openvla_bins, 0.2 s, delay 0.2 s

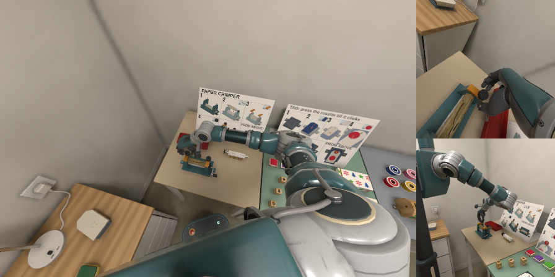R -112 77 750, 1 55 84, -99 -12 9, 35, tips 15 22 125, 24 71 126, 6 71 125, -10 40 66, -22 39 59. Base. Head -17 57. Camera 779, 0 -54 -84

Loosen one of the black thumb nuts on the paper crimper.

128 128 128 128 168 192 90 128 128 128 128 128 128 128 128 128 128 128 128 128 128 128 128 128 128 128 128
